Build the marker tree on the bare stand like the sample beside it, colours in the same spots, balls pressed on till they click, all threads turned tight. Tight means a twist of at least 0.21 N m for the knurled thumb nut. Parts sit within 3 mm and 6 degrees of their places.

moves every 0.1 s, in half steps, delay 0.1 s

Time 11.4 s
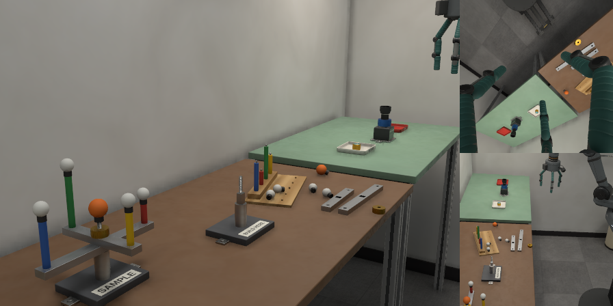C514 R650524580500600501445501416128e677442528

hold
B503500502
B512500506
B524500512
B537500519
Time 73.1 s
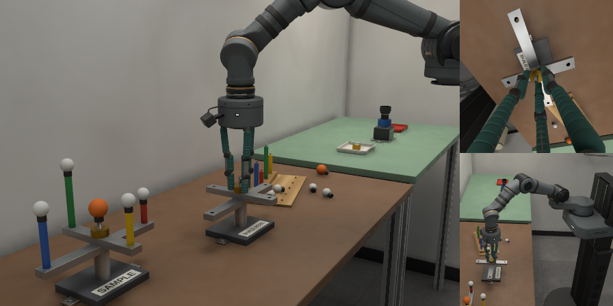C514 R505582523500600500404500527030e553475522

hold
hold
hold
hold
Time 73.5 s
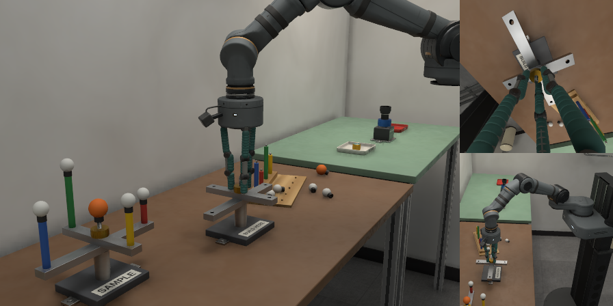C514 R505582523500600500404500526029e553475522

R499500499500502500490
R499500499500504500500
R499500499500508500500
R500500500500512500500
R499500499500512500500
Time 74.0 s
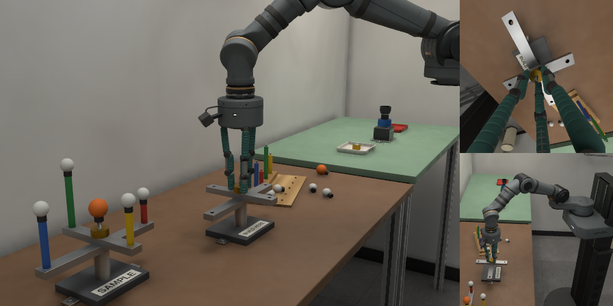C514 R505582523500600501404500528029e553475522

R500500500500498500500
hold
hold
hold
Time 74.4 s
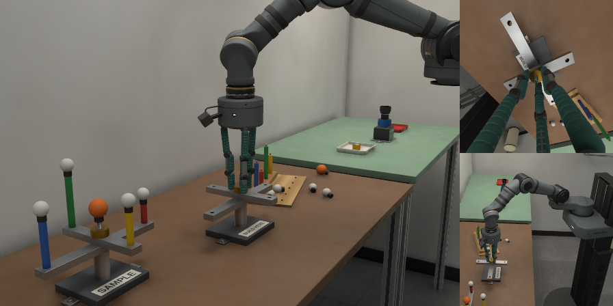C514 R505582523500600501405500530029e553474522

hold
R500500500500498500517
R500498500
R500498500499498501500
hold
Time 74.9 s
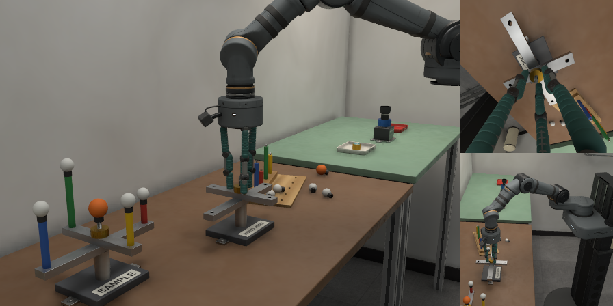C514 R505582523500600501404500529039e553474522

hold
hold
hold
hold
R500482500
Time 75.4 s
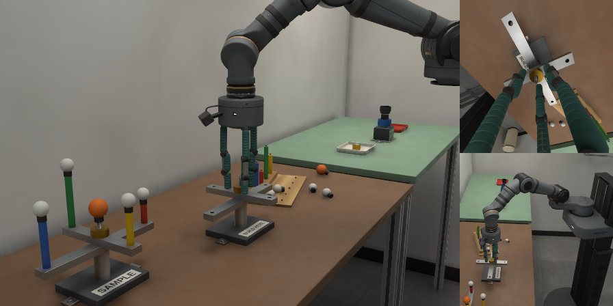C514 R505582523500600500404500529046e554474523

R500462500
R500446500
R505442509
R522454539
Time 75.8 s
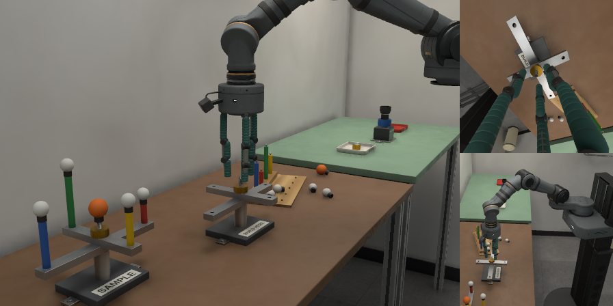C514 R505573523499600500404499529046e556470523

R542474573499502499500
R554490592
R555502596499502499504
R554508592501502499500
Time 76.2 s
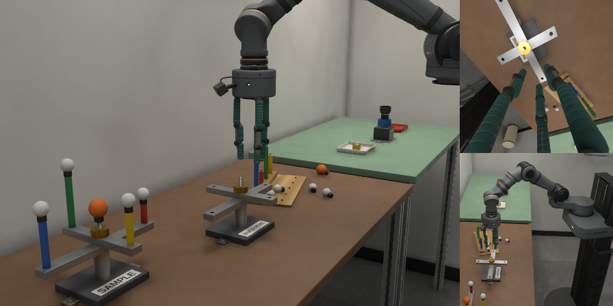C514 R514568539499600500404500530046e563463531

R554510592501502499500
R554512592500502500500
R554514594500502500500
R554516594
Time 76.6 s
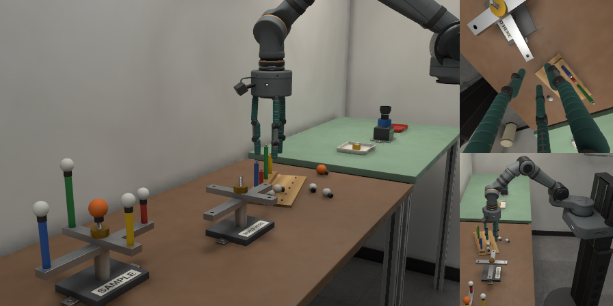C514 R527571562499600500405500531050e572460548

R554518592501504499500
R553518590
R555518593500502500500
R554520594500502500500
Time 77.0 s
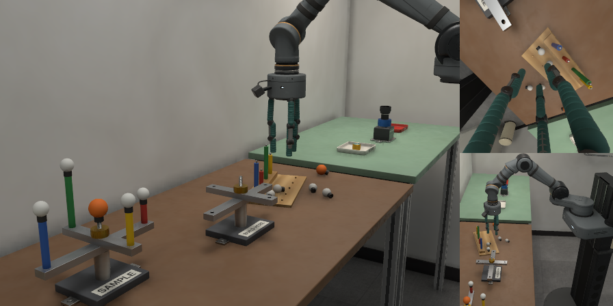C514 R538574579500600500406500533050e577461557

R553520593
R554520592500502500500
R553520590500502500500
R553520593e538530560
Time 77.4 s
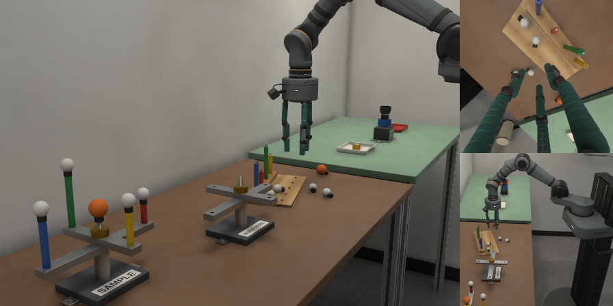C514 R550579600500600499406500534050e584465571

R553522593503502500500e540534558
R553524590501504501500
R553524590
R550524590
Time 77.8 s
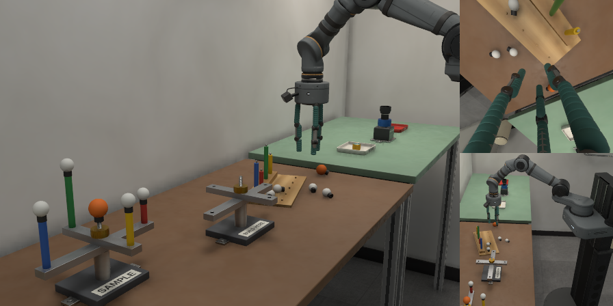C514 R562584620500600499407500536050e592472584

R549524586501502499500
R542524575
R533524559501502501500
R522524539
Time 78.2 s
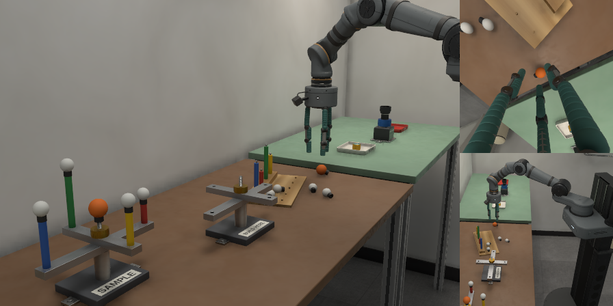C514 R572589637500600499407501537050e599483595

R512524522
R502518509
R499512501
hold
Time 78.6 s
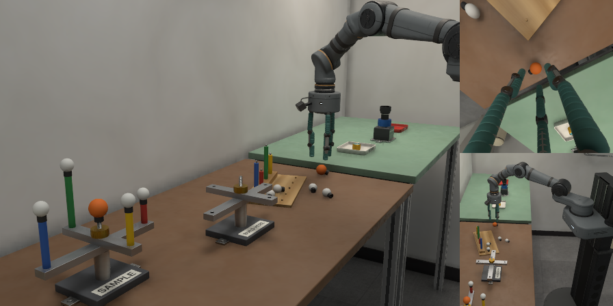C514 R574594642500600499407500537050e601490598

hold
R500500500
hold
R500504500
R501518499
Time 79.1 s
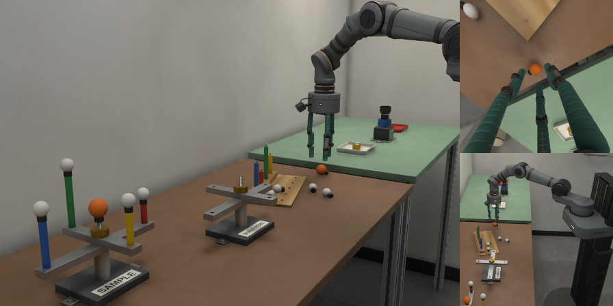C514 R574594642500600500407500537050e601490598

R503536497
R503546497
R500546500
R500536500
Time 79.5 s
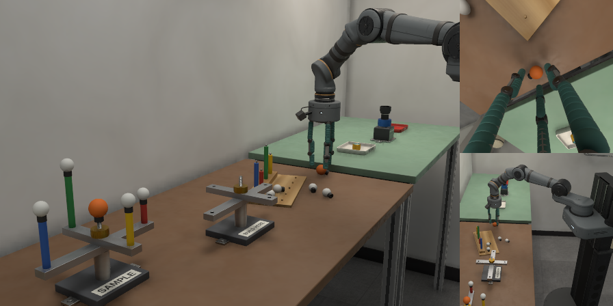C514 R575602641500600500407500537050e600494599

R500526500500500500460
R500514500500502500460
R500506500500500500460
R499500501501500501460
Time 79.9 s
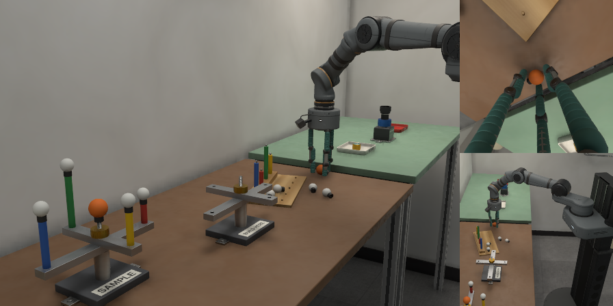C514 R575607641500600499407500538039e600499599

R500500500500500500465
hold
hold
hold
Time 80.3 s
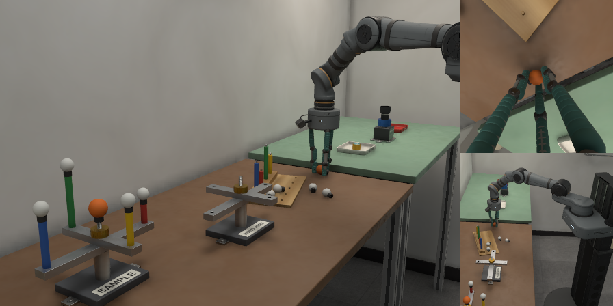C514 R575607641500600499407500538032e600499599

hold
hold
R493484490499494501500
R486466475491488502500
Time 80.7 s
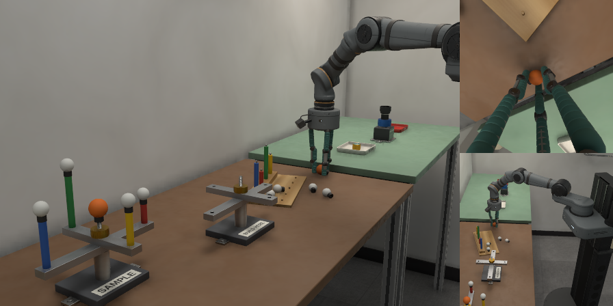C514 R575606641500600499407500537031e600499599

R472460452484478504500
R459464429480470508500
R450464416477464510500
R447462410475464512500
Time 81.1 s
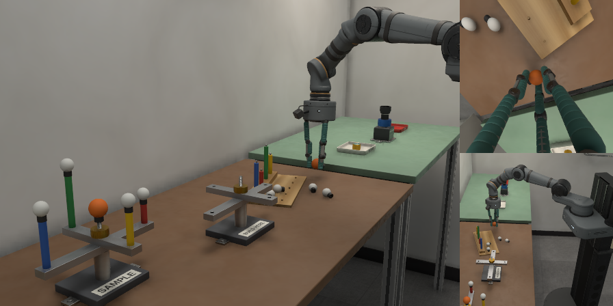C514 R567598629497599488402499519031e598493597

R449464409474464513500
R447464407474462516500
R447464410475464517500
R446464408477464519500
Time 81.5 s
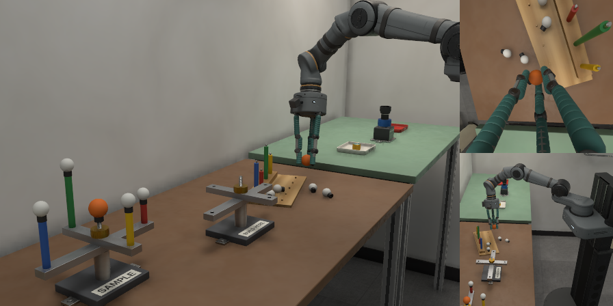C514 R556590609493595469401490492031e593489593

R446464408476466522500
R446464408476466522500e481508482
R447464410478468523500
R449466411478470526500
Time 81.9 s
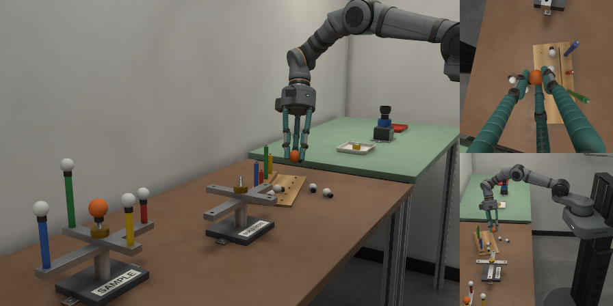C514 R544582589489587452409472469031e588489589

R449464411478470529500
R447466410478470529500
R447466413479472530500
R446466408479472530500
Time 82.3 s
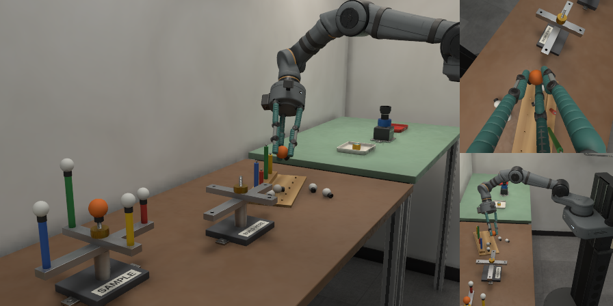C514 R532575570485575435426448457031e583490584

R447468410480474532500
R446470408480476535500
R446472411480478535500
R447474410481480536500
